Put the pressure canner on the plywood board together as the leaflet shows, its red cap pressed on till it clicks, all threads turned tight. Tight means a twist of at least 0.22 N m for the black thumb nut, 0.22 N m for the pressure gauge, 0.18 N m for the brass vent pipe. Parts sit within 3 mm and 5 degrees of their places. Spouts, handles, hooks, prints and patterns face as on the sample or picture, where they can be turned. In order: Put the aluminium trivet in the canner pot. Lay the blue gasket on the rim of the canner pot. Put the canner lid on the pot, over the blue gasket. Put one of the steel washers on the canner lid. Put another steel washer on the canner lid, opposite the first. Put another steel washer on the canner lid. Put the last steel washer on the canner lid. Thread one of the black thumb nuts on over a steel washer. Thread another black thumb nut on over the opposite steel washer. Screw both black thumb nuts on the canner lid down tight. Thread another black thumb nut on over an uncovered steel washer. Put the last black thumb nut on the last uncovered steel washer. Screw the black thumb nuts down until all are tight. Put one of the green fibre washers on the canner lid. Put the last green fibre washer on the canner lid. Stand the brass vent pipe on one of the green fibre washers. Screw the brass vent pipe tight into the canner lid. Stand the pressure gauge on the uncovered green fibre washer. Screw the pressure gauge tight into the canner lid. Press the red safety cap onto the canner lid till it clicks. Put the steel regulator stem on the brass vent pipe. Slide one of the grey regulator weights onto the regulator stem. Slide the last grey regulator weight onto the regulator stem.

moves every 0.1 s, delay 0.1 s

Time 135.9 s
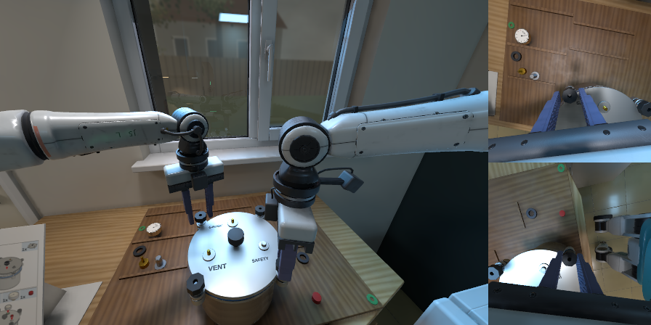C524 R521585304501600500474500403030e593506286 L470585339497600505583500556042e417516283

R499501501500554500500e496486492 L500500500498455498500
R499501501500554500500 L500500500500454500500
R499501501500554500500e494485491 L500500501500454500481
R499501501500554500500 L500500501500461500500
R499501501501554500500e492484490 L500500501501471500500
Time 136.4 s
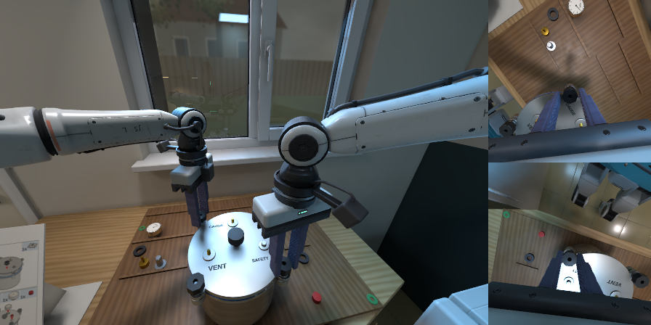C524 R521585304500600499404500474030e590498281 L470584339500600500512500599042e419515284

R499501501501554500500 L499501500500485500500
R500501501500554500500e495491494 L499501500500500500500
R500501501500554500500e499497498 L499501500500523500500
R500501501501554500500e499499499 L499501500500544500500
R500501501500553500500e500500500 L499501500500552500500
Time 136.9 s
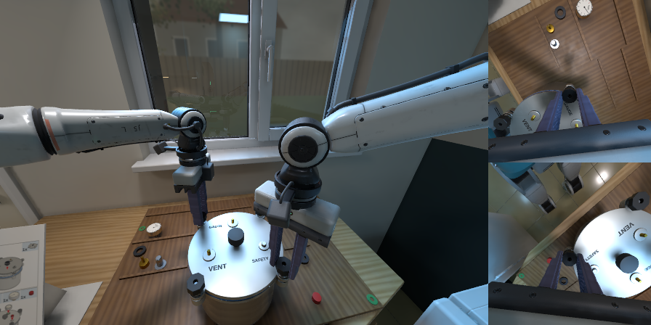C524 R521585304499600500429500570030e587493277 L470585339500600500517500598031e419515284

R500501501500550500500 L499501500500552500500
R500501501500531500500 L499501501500553500500
R500501501500510500500 L500501501500553500500
L500501501500552500500e499504501
L500501501500553500500
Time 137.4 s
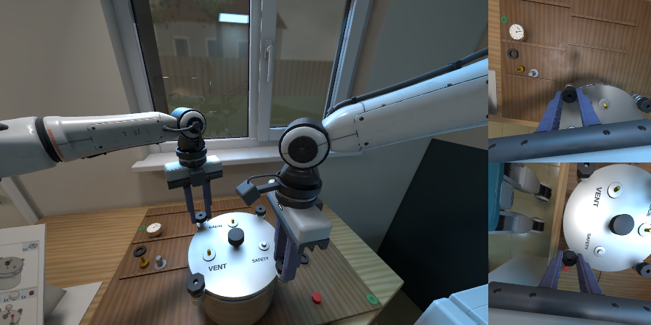C524 R521585304499600500479500598030e586491276 L470585339500600500593500537031e418519285

L500501501500553500500
L500501501500553500500
L500501501500553500500
L500501501500552500500
L500501501500552500500
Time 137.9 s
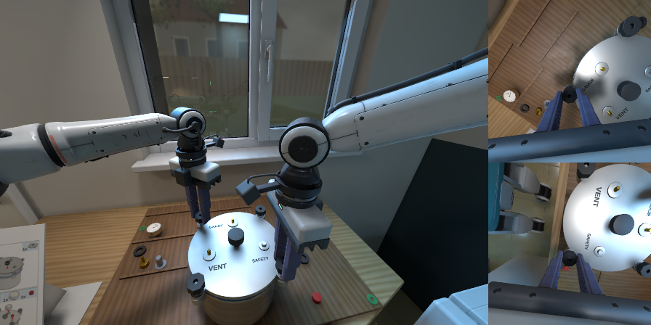C524 R521585304499600500479500598030e586491276 L470585339500600500580500441031e417522286

L500501501500553500500
L501501500500553500500
L501501500500553500500
L501501500500553500500e500502501
L501501500499553500500
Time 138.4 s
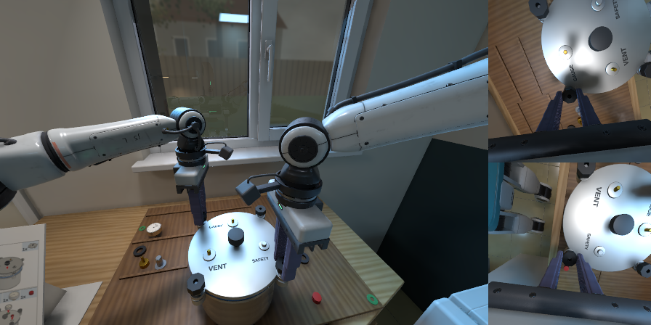C524 R521585304499600500479500598030e586491276 L470585339500600500492500400031e417526287

L501501500499553500500
L500501500500553500500
L500501500499553500500
L500501500499553500500
L500501500500553500500
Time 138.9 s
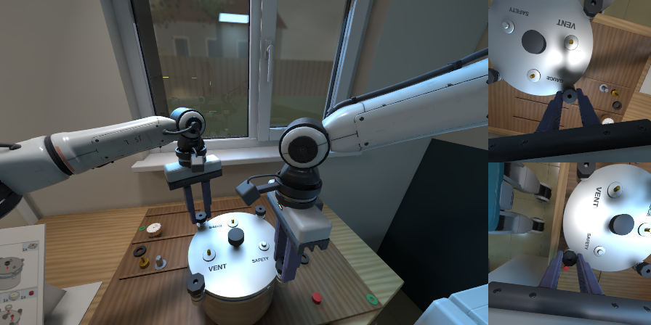C524 R521585304499600500479500598030e586491276 L470585339500600500411500455031e417528287

L500501500500552500500
L500501500500552500500
L500501500500549500500
L500501500500531500500
hold
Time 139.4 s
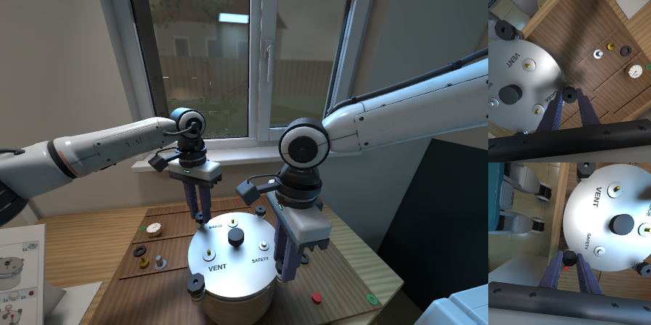C524 R521585304499600500479500598030e586491276 L470585339500600500411500545031e417530288

hold
hold
R500500500500500500500
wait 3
R500501501500498500511 L500501500500499500511
R500501501500496500500 L500501500500496500500
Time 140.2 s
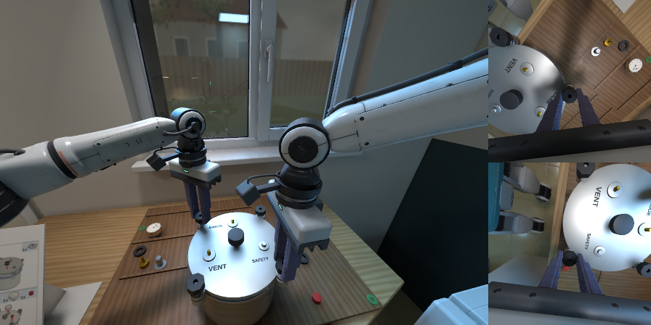C524 R521585304499600500479500598030e586491276 L470585339500600500412500548031e417530288

R500501501501488500500 L500501500500488500500
R500501501501477500500 L500501500500478500500
R500500500500464499500 L500500500500465500500
R500500500500454499500e507513509 L500499500500454500500
R500500500500450500500 L500500500500449500500
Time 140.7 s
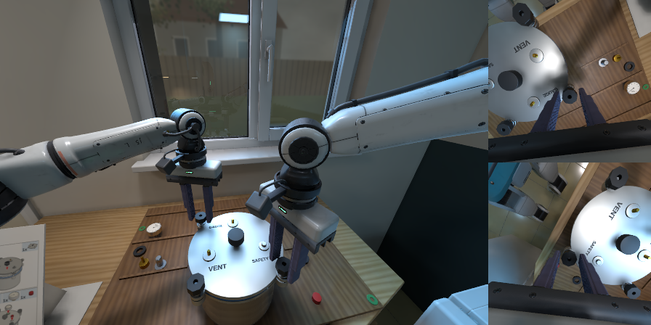C524 R521585304500600500439499579041e588495278 L470585339500600500400500507042e416530288

R500500499500450500500e507514509 L500500500500449500500
R500500500500450500500 L500500500500449500500
R500500500500449500500e505513508 L500500500500449500500
R500500500500449500500 L500500500500449500500
R500500500500449500500 L500500500500448500500
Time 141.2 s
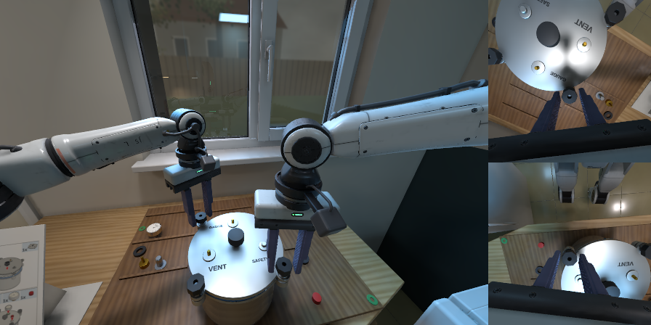C524 R521585304499600500400499494041e592503283 L470585339500600500439500420042e416529287

R500500500500449499500e502512507 L500500500500448500500
R500500500500450499500 L500500500500449499500
R500500500500450500500e502510505 L500500500500449499500e500493498
R500500500500449500500 L500500500500449500500
R500500500500449500500 L501499500500449500500
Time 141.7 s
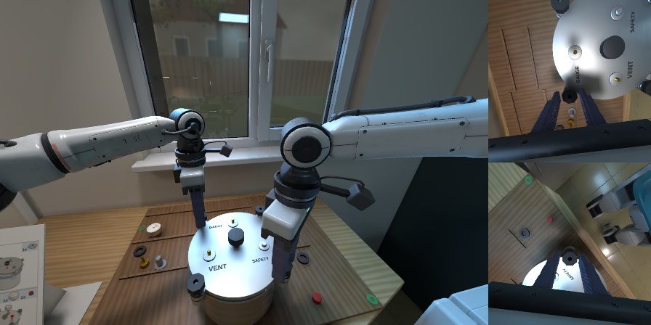C524 R521585304500600500449500414041e594510287 L470585339501600500534500406042e416526287

R500500500500449500500e501510505 L500500500500449500500
R500500500500449500500 L500500500500449500500
R500500500500450500500 L500500500500449500500
R501500500500450500500e500507503 L500500500500449500500
R500500500500449500500 L500500500500449500500
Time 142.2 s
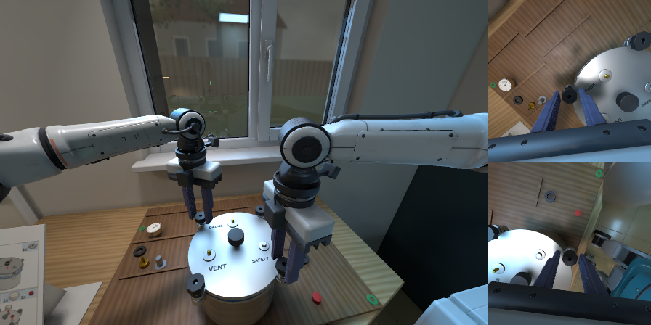C524 R521585304500600499544499410041e595516290 L470585339500600500597500476042e417524286

R500500500500449500500 L500500500500449500500
R500501500500449500500e500509504 L500500500500449500500
R500500500500449500500 L500500500500448500500
R500500500501451500481 L500500500500448500500
R500500500500461500500 L500500500500449500500
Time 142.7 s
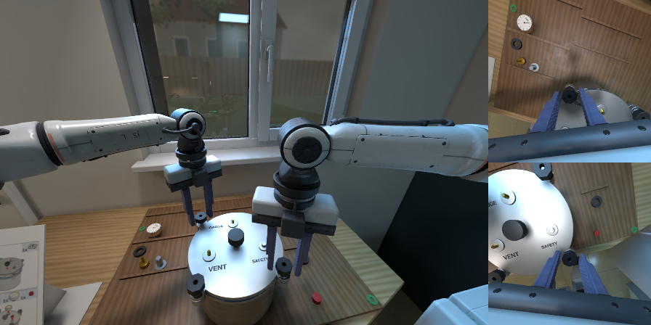C524 R521585304501600500599499486041e595521292 L470585339500600500573500568042e417521285

R500500500500472500500e500503501 L500500500500449500500e504491498
R500500500500486500500 L499500500500449500500
R500500500500501500500 L500499500500451500481
R500500500500524500500 L500500500500460500500
R500500500500544500500e500491497 L500500500500472500500
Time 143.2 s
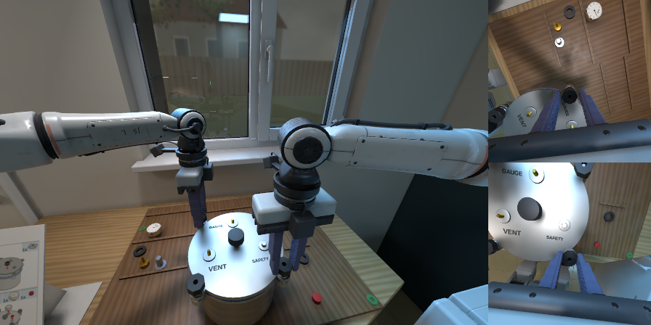C524 R521585304501600500599499513031e595523293 L470585339500600500487500599042e418517284

R500500500500552500500 L500500500500486500500
R500500500500553500500 L500500500500501500500
R500500500500553500500e499489496 L500500500500524500500
R500500500500554500500 L500500500500544500500
R499500500500554500500e499489495 L500500500500553500500
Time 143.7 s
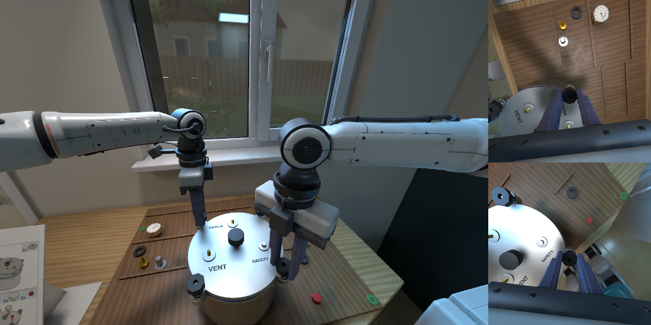C524 R522585304500600500557499418031e595517290 L470585339500600500504500600032e418517284

R499500500500553500500 L500500500499554500500
R499500500500553500500e499489495 L500500500500554500500
R499500501500553500500 L500500500500554500500
R499500501500553500500e498488495 L500500500500554500500
R499500501500554500500 L500500500500554500500
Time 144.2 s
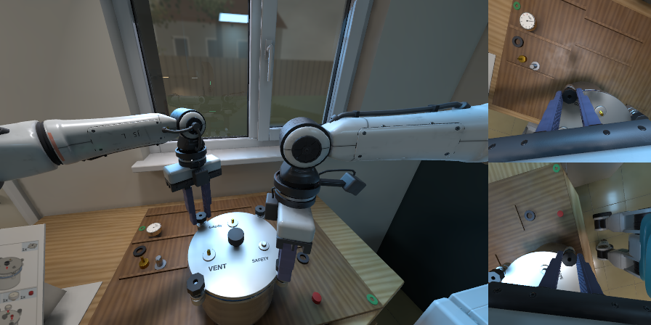C524 R522585304500600499469499405031e594512288 L470585339500600500583500556032e417521285

R499500501500554500500e497487494 L500500500500554500500
R499500501500553500500 L500500500500554500500
R499500501501553500500 L500500500500554500500
R499500501501554500500e496486492 L500500500500553500500
R499500501500554500500 L500500500500554500500
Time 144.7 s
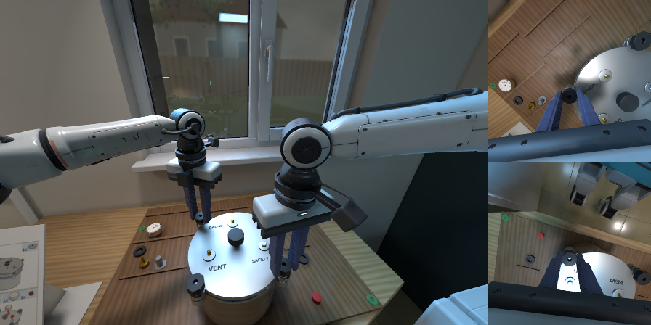C524 R521585304500600499402499478031e593506285 L470585339500600500590500457032e416524286

R500500502500553500500e494484491 L500500500500554500500e501502501
R500500502500553500500 L500500500500554500500
R500500502500553500500 L500500500500554500500
R500500501500553500500e491483490 L500500500500554500500
R500500501500554499500 L500500500500554500500
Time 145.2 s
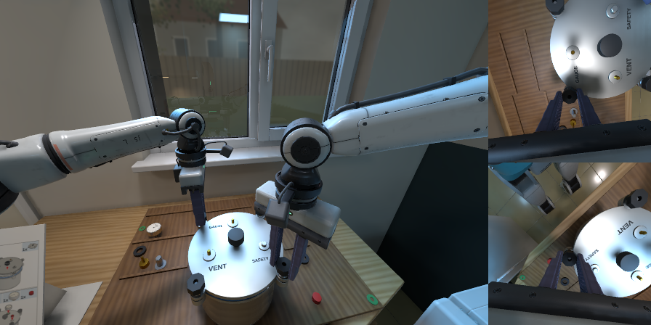C524 R521585304499600500431499572031e590498280 L470585339501600500509500400032e416527287

R500500501500554499500 L500501500500554500500
R500500501500549500500e488485488 L500501500500554500500
R500500501500530500500 L500501500500554500500
L500501500500554500500
R501500501500502500500 L500501500500554500500
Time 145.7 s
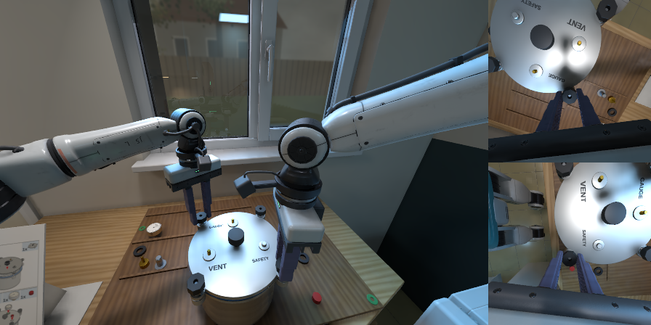C524 R521585304499600500502500600031e585489275 L470585339500600499418500442032e417529288

L500501500500554500500
L500501500500554500500
L500501500500550500500e500499500
L500501500500531500500
hold
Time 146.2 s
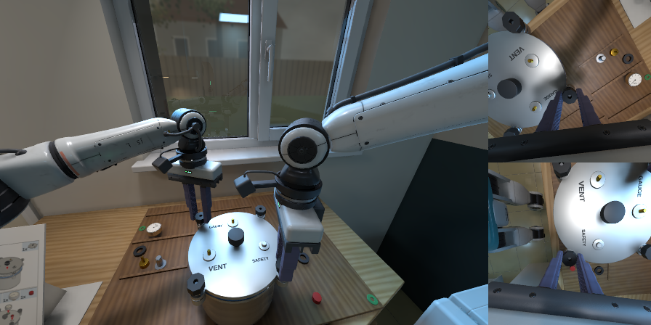C524 R521585304499600500504500600031e585489274 L470585339500600500406500534032e417530288

hold
L500500500500500500500
R500500501500499499511 L500500500500500500510
R500500501500498499500 L500500500500499500500
R500500501500496500500 L500500500500496500500
R500500501500487500500 L500500500500488500500
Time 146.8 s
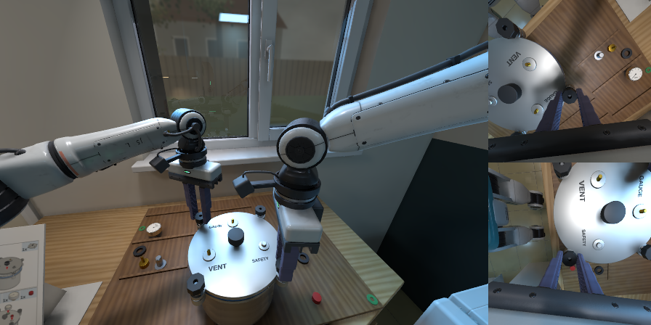C524 R521585304500600500502500600041e585490275 L470585339500600500407500536032e417530288

R500500500500477500500 L500500500500478500500
R501500499500464500500 L500500501500464500500
R500500499500454500500e510513509 L500500501500453500500
R500501500500450500500 L501500500500448500500
R500500500500449500500 L500500500500447500500
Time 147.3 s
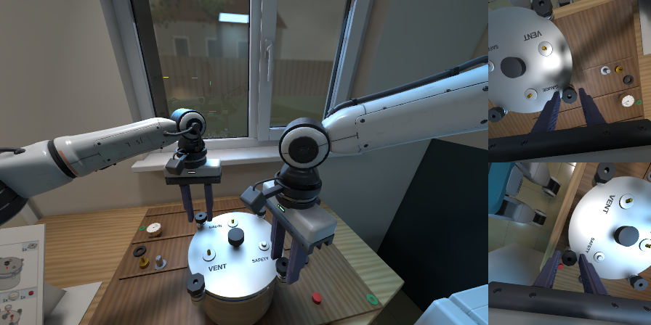C524 R521585304500600500451500587042e588494278 L470585339500600499401500484042e417530288

R500500500500449500500e507514509 L500500500500448500500
R500500500500449500500 L500500500500448500500
R500500500500449500500e505513508 L500500500500447500500
R500501500500449500500 L500500500500447500500
R500500500500449500500 L500500500500448500500
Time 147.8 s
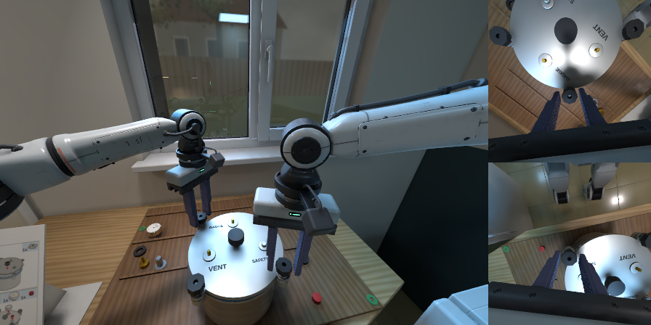C524 R521585304499600500400499497042e593505284 L470586339500600499472499404042e417528287

R500500500500449500500e502511506 L500500500501448500500
R500500500500450500500 L500500500501447500500
R500500499500449500500 L500500500500447500500
R501500500500449500500e501511505 L500500500500448500500e501493498
R500500500500449500500 L500500500500448500500
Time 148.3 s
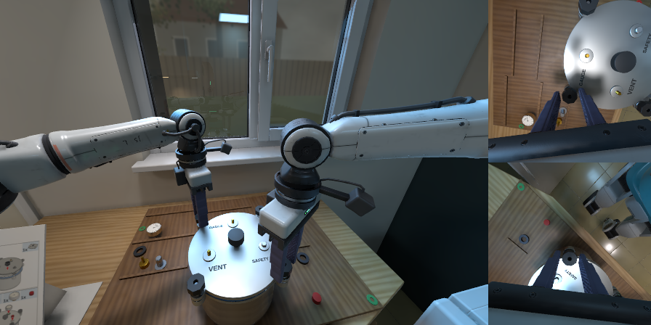C524 R521585304499600499439499421042e595511287 L470586339500600500558500419042e416526287

R500500500501449500500 L500499500500448499500
R500500500501449500500e500510505 L500500500500447500500
R500500500500449500500 L500500500500447500500
R500500500500449500500e500508504 L500500500500448500500
R500501500500450500500 L500500500500448500500
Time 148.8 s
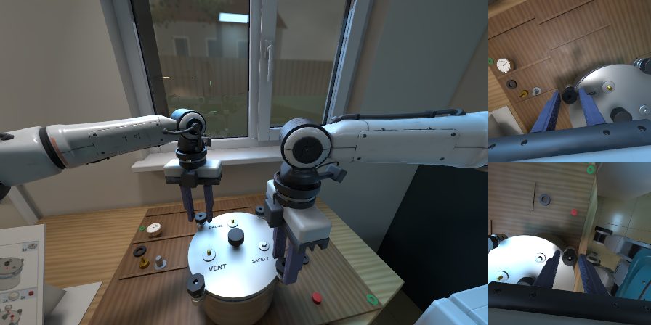C524 R521585304500600500532500405042e595516290 L470586339500600500600500507042e417523286

R500501500500449500500 L500500500500447500500
R500500500500449500500e500508503 L500500500500447500500
R500500501501449500500 L500500500500450500481
R500500500501449500500 L500500500500460500500
R500500500500449500500e500508503 L500500500500472500500e503493498
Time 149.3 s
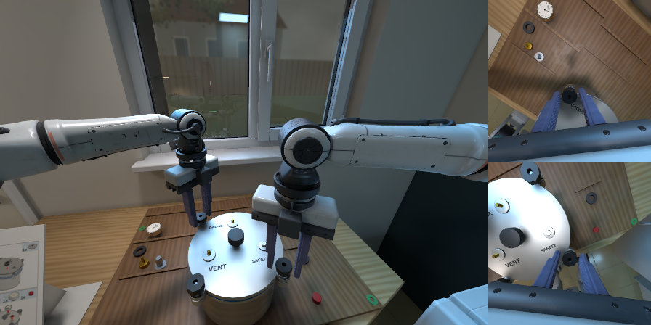C524 R521585304500600500597500474042e595521292 L470586339500600500549500587042e417520285

R500500500500449500500 L500500500500486500500
R500500500500451500481 L500500500500501500500
R500500500500460500500e500506502 L500500500500524500500
R500500500500472500500 L500500500500544500500
R500500500500486500500 L500500500500553500500
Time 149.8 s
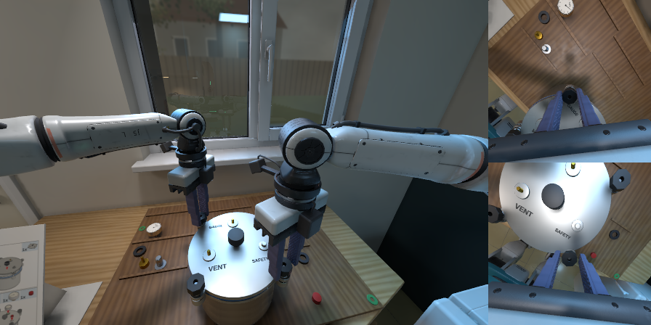C524 R521585304500600500579500561042e595526293 L470586339500600500540500592031e418519285

R500500500500501500500 L500500500500554500500
R500500500500524500500 L500500500500554500500
R500500500500545500500e499490497 L500500500500554500500
R500500500500553500500 L500500500500554500500
R500500500500554500500 L500500500500554500500
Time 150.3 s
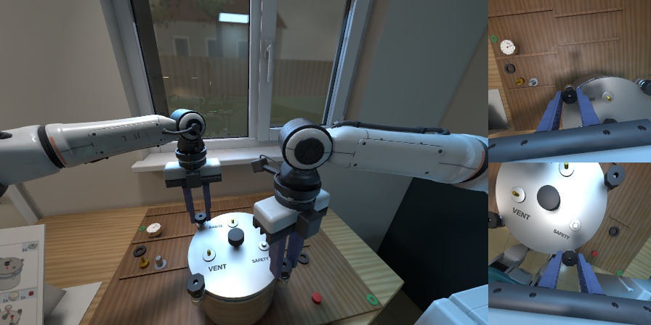C524 R521585304500600500592500540032e595525293 L470586339500600500599500513031e417523286

R500500500500554499500e499489497 L500500500500554500500
R500500500500553500500 L500500500500554500500
R500500500500553500500e499489496 L500500500500554500500
R500500500500554500500 L500500500500554500500
R500500500500554500500 L500500500500554500500
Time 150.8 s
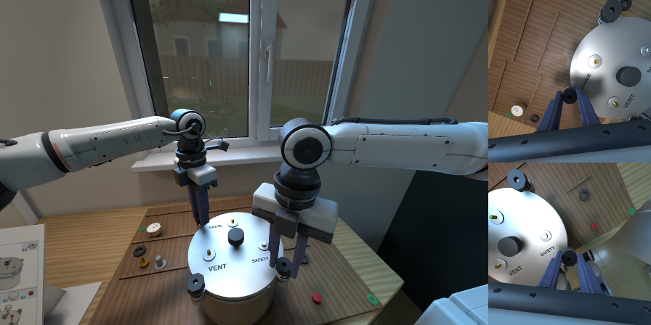C524 R521585304500600500575500434032e595518291 L470586339500600500553500415031e416527287

R499500500500554500500e498489496 L500500500500554500500
R499500500500554500500 L500500500500554500500
R499500500500554500500e498488495 L500500500500554500500
R499500500500554500500 L500500500500554500500
R499500501500554500500e498488495 L500500500500555500500e500500500
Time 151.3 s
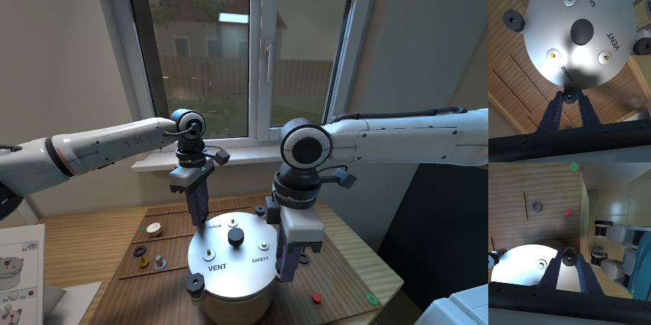C524 R521585304500600500491500400032e595513289 L470586339500600500463500407031e416529287

R499500501500554500500 L500500500500555500500
R499500501500554500500e497487494 L500500500500554500500
R499500501500554500500 L500500500500554500500
R499500501500554500500e497487493 L500500500500554500500
R499500501500554500500 L500500501500554500500
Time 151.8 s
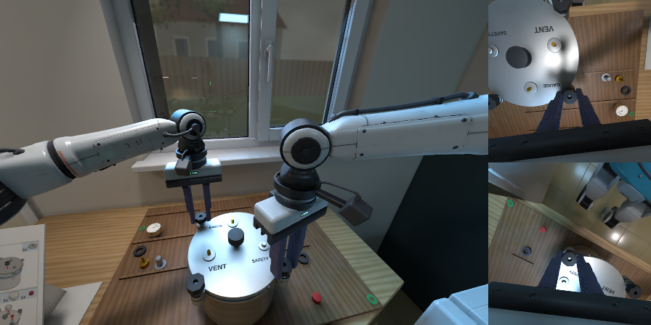C524 R521586304500600499410500457032e593507286 L470586339500600500401500485031e416530288

R499500501500554500500e495485492 L500500501500550500500
R500500501501554500500 L500500500500531500500
R500500501501554500500e494484491 L500500500500511500500
R500500501500554500500
R500500501500553500500e491484490
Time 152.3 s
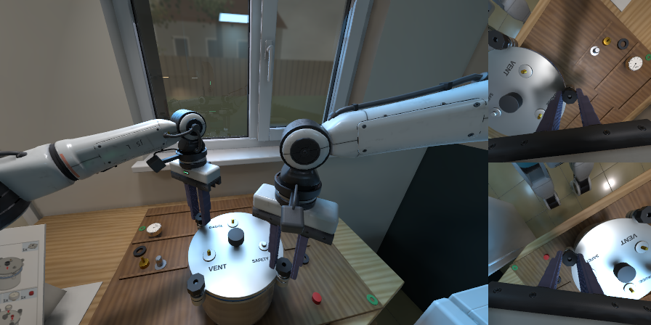C524 R521586304500600500418500557032e591499281 L470586339500600500415500552031e416531288

R500500501500553500500
R500500501500550500500
R500500501500531500500
R500500501500511500500
hold
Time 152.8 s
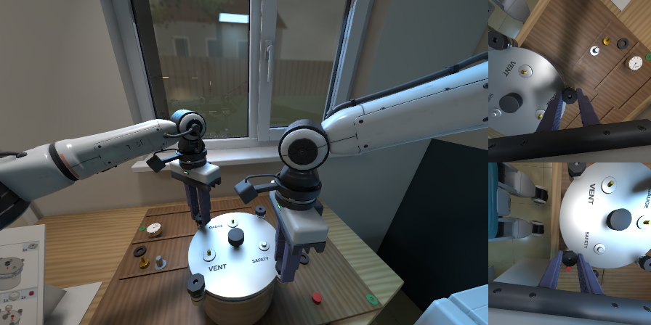C524 R521586304499600500493500600032e587492276 L470586339500600500415500552031e416531288

hold
R500500501500498500510 L500500500500499500511
R500500501500496500500e498499499 L500500500500496500500
R500500501500487500500 L500500500500488500500
R500500500500476500500 L500500500500478500500
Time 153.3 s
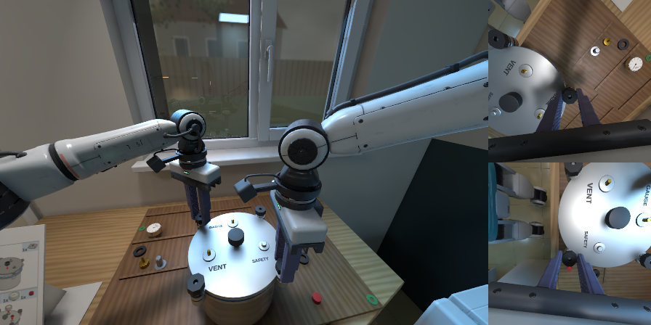C524 R521586304499600500491500600042e586491276 L470586339500600500413500550031e416531288

R501501500500464500500 L500500501500464500500
R501501499500453500500e508513509 L500500501500454500500
R500500499500448500500 L500500500500450500500
R500500500500447500500 L500500499500449500500
R500500500500447500500e506515509 L500500500500449500500
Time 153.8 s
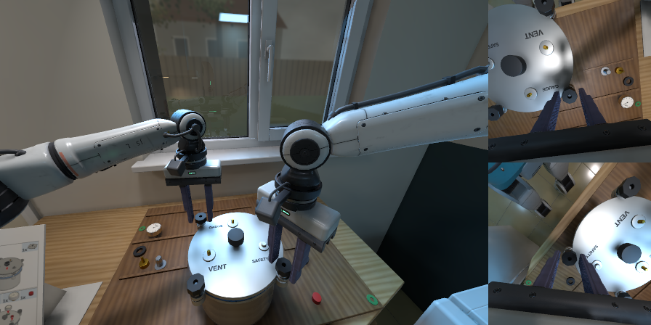C524 R521586304499600500426499568042e590498280 L470586339500600500402500481042e416530288

R500500500500448500500 L500500500500449500500
R500500500500448500500 L500500500500449499500e499493498
R500500500500447500500 L500500500500449499500
R500500500500447500500e502511506 L500500500500449500500
R500500500500448500500 L500500500500449500500
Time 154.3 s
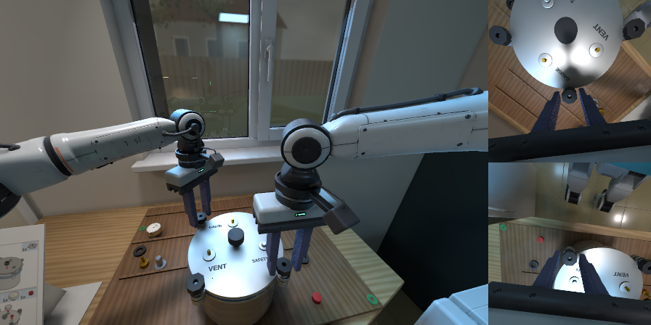C524 R521586304499600499404499473042e594507285 L470586339500600500462500408042e416528287

R500500500501448500500 L501500500500449500500
R500500500501447500500e502510505 L500500500500448500500
R500500500500447500500 L500500500500449500500
R500500500500448500500 L500500500500449500500
R500501500500448499500e500509505 L500500500500449500500
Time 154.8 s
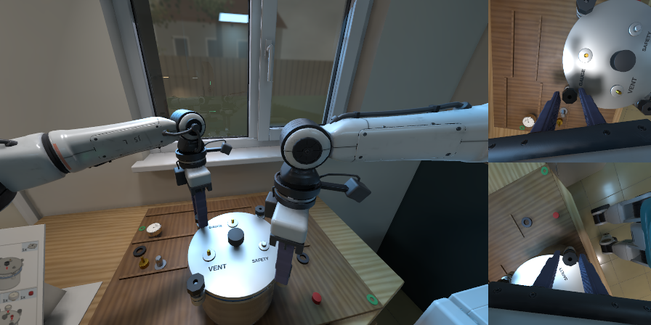C524 R521586304500600500472499404042e595513288 L470586339500600500556500417042e416526287

R500501500500447499500 L500500500500449500500
R500500500500447500500 L500500500500449500500
R500500500500448500500e502509503 L500500500500449500500
R500500500500448500500 L500500500500449500500
R500500500500447500500e501508503 L500500500500449500500
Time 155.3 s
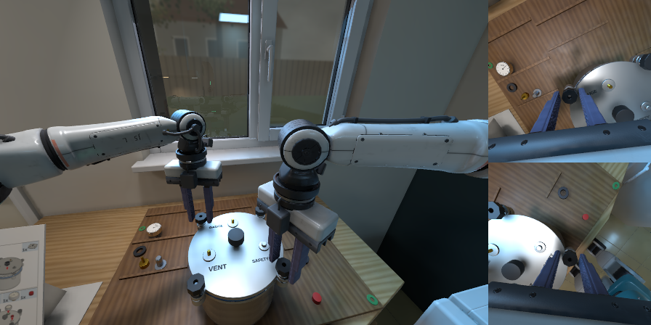C524 R521586304501600500567499426042e595519291 L470586339500600500600500501042e417524286

R500500500500447500500 L500500500500449500500
R500500500500449500481 L500500500500449500500
R500500500500459500500e500507502 L500500500500449500500
R500500500500472500500 L500500500500449500500e503491498
R500500500500486500500 L500499500500449500500
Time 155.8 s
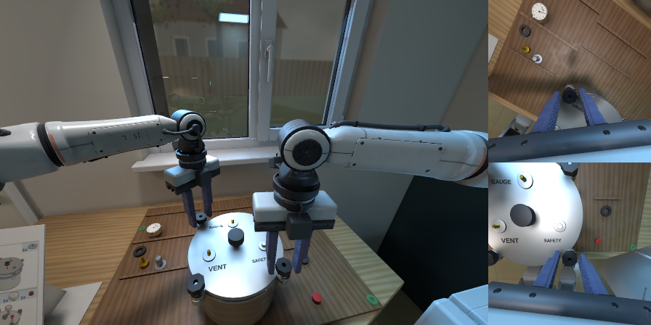C524 R521586304501600500599499510037e595524293 L470586339500600500554500584042e417521285

R500500500500501500500 L500499500500450500481
R500500500500524500500 L500500500500460500500
R500500500500544500500e501492497 L500500500500472500500
R500500500500552500500 L500500500500486500500
R500500500500553500500e500490496 L500500500500501500500
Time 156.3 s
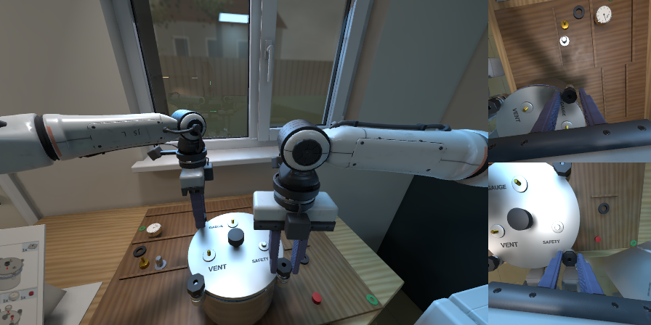C524 R521586304501600500599499487032e595522292 L470586339500600500476500597036e418517284

R500500500500553500500 L500500500500523500500
R500500500500554500500e500490496 L500500500500541500500
R499500500500554500500 L500500500500549500500
R499500500500553500500e499490496 L500500500500550500500
R499500500500553500500 L500500500500550500500
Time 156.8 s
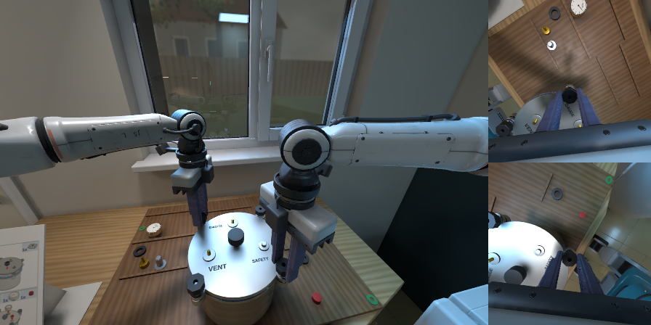C524 R522586304501600499540499408032e595517290 L470586339500600500526500597031e418519285

R499500500500553500500e498488495 L500500500500550500500
R499500501500553500500 L500500500500550500500
R499500501500553500500e498488494 L500500500500550500500
R499500501500554500500 L500500500500550500500
R499500501501554500500 L500500500500550500500
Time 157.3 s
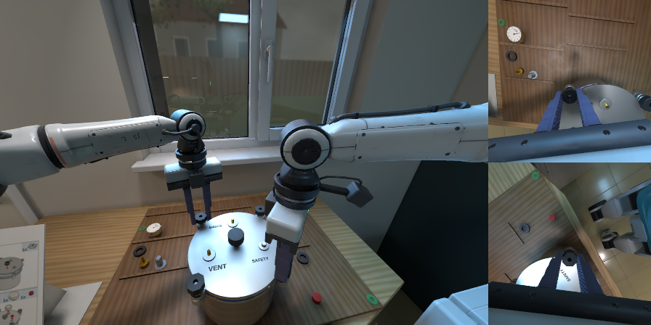C524 R522586304500600499443499418032e594511287 L470586339500600501594500534031e417523286

R499500501501553500500e496486494 L500500500500550500500
R499500501500553500500 L500500500500551500500
R499500502500553500500e495485493 L500500500500551500500
R500500502500553500500 L500500500500550500500
R500500502501554500500 L500500500500550500500
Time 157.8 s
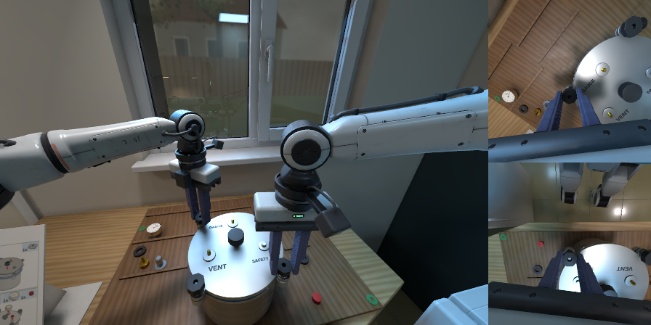C524 R521586304499600499400499507032e593504284 L470586339500600500581500442031e416526287

R500500502501554499500e492484490 L500500500500550500500
R500500502500553499500 L500500500500550500500e500501500
R500500501500553500500 L500500500500550500500
R500500501501553500500e490483489 L500500500500550500500
R501500501501550499500 L500500500500550500500
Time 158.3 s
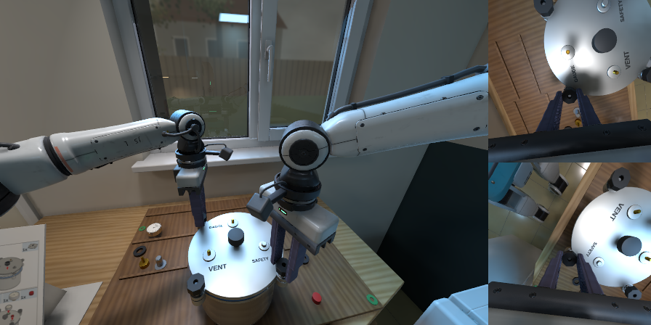C524 R521586304499600500455500589032e589496279 L470586339501600500498500400031e416528287

R501500501500531500500 L500500500500550500500
R501500501500510500500 L500500500500551500500
L500500500500551500500
L500501500500547500500
L500500500500529500500
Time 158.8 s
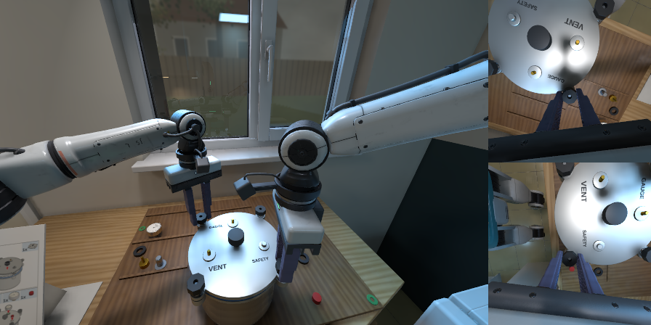C524 R521586304499600500501500600032e586492276 L470586339500600499417500444031e416530288

L500500500500511500500
hold
hold
R501500501501499499510 L500500500500501500513
R501500501501496499500
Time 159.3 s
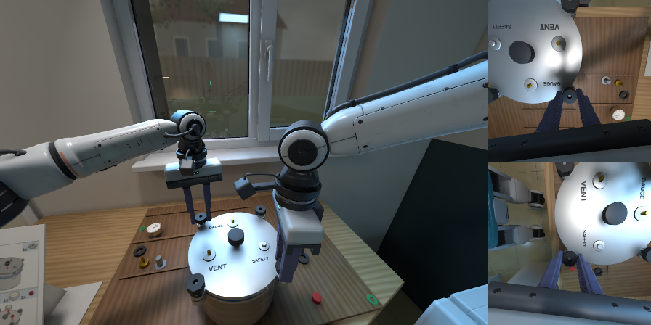C524 R521586304499600500501500600032e586492276 L470586339500600499406500467031e417530288

R501500501500488500500
R500500501500479500500
R500500500500472500500e504506504
R500500500500468500500 L500499500
R500500499500467500500 L500493500
